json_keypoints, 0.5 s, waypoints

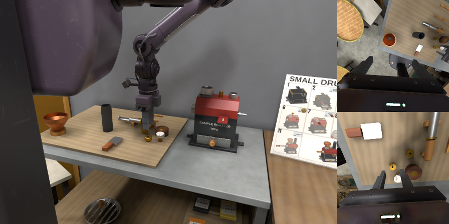R 449 -135 84, -1 0 -100, 97 -25 0, 40. L 462 212 352, 0 0 -100, 0 -100 0, 110. Base. Camera -337 -254 439, 93 5 -36, 6 -100 2
{"right": {"points": [450.1, -134.8, 203.9, 420.6, -127.9, 84.0, 478.3, -142.7, 83.7]}, "left": {"points": [462.5, 212.3, 472.1, 462.2, 147.3, 352.2, 462.1, 277.3, 352.1]}, "base": [0.0, 0.0, 0.000]}

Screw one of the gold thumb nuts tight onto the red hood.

{"right": {"points": [447.7, -135.7, 149.2, 418.9, -127.5, 29.2, 476.6, -142.4, 29.1]}, "left": {"points": [462.5, 212.1, 472.2, 462.3, 147.1, 352.1, 462.2, 277.1, 352.2]}}
